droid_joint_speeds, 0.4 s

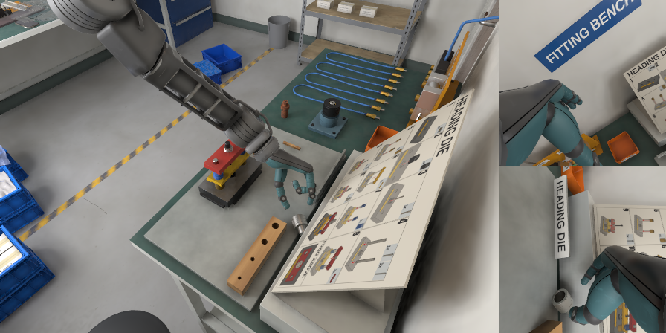R joints 32 69 -93 97 -45 -34 76, 424 -406 80, 44 -44 -78, 74 68 3, 27, tips 15 18 124, 15 76 126, 6 44 74, -10 40 66. L joints 92 16 -85 112 57 -97 92, 456 -57 497, 0 0 -100, -100 0 0, 96, tips 15 12 123, 21 -106 124, 4 -106 125, -13 -107 122. Torso joints 626. Camera 571 -803 658, -39 55 -74, 83 56 -3

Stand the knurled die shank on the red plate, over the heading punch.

[-0.01, -0.04, 0.01, -0.08, -0.04, 0.04, 0.05, 0.73, 0.000, 0.000, 0.000, 0.000, 0.000, 0.000, 0.000, 0.000, 0.000, 0.000, 0.000, 0.000, 0.00, 0.00, 0.00, 0.00, 0.00, 0.00, 0.00, 0.00, 0.000, 0.000, 0.000, 0.000, 0.000, 0.000, 0.000, 0.000, 0.000, 0.000, 0.000, 0.000, 0.000]
